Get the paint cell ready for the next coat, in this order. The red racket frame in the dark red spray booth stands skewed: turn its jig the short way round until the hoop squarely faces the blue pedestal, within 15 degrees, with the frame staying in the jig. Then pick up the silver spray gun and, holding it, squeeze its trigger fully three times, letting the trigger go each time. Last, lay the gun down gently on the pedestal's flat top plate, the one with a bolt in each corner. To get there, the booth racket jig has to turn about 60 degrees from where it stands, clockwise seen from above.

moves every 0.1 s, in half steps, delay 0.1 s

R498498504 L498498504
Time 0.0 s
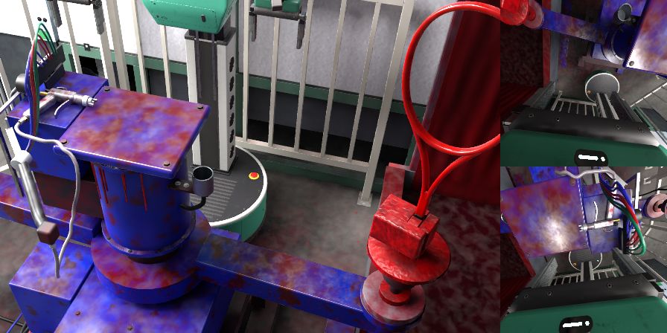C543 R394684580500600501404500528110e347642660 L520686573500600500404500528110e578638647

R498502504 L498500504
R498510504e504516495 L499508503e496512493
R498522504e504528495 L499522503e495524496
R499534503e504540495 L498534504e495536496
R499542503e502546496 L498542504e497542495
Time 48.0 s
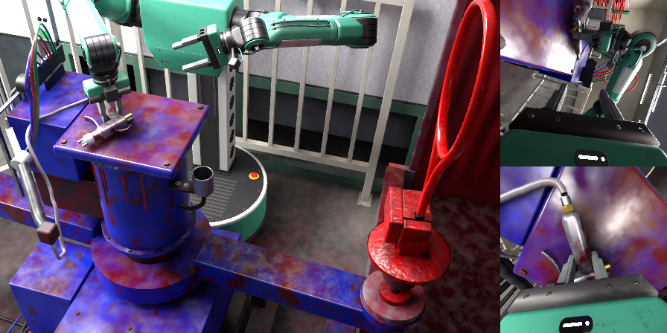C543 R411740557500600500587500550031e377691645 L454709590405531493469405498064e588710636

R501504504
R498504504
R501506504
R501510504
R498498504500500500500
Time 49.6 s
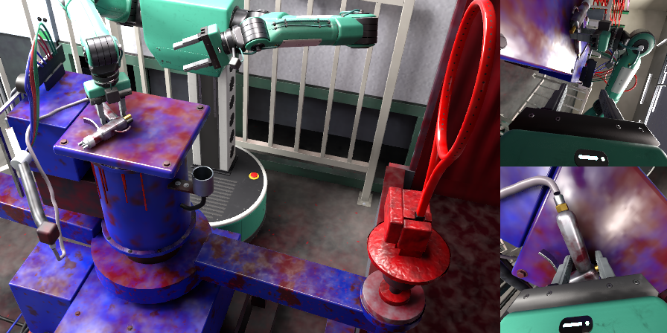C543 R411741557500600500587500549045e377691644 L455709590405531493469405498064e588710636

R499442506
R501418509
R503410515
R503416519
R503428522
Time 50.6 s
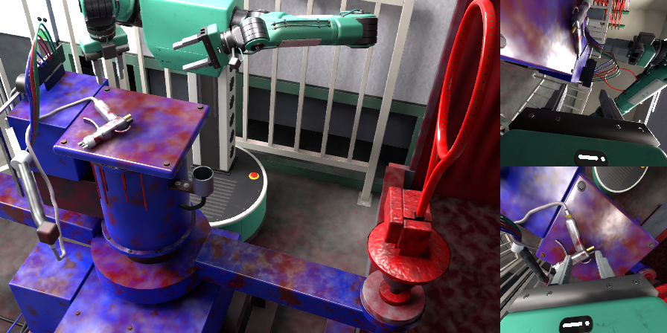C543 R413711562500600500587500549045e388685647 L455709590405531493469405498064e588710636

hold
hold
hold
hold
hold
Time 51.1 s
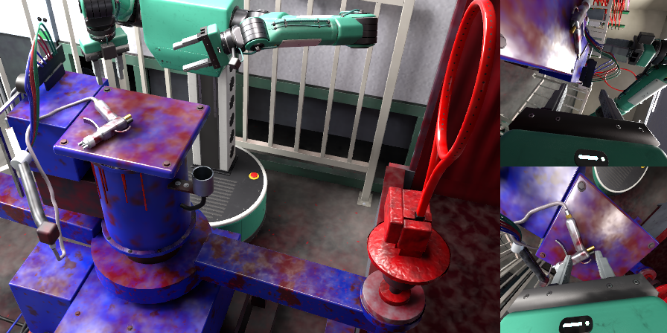C543 R412711562499600500587500549045e388685647 L455709590405531493469405498064e588710636

hold
hold
hold
hold
hold
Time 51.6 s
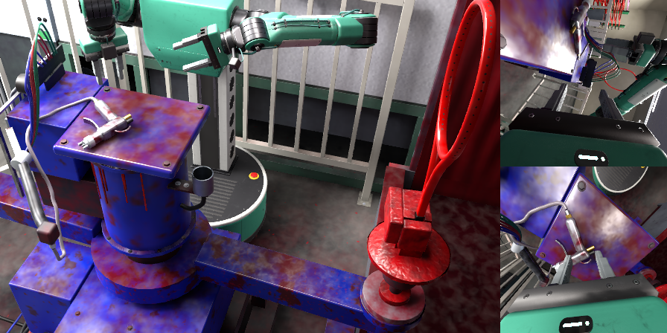C543 R412711562499600500587500549045e388685647 L455709590405531493469405498064e588710636

done
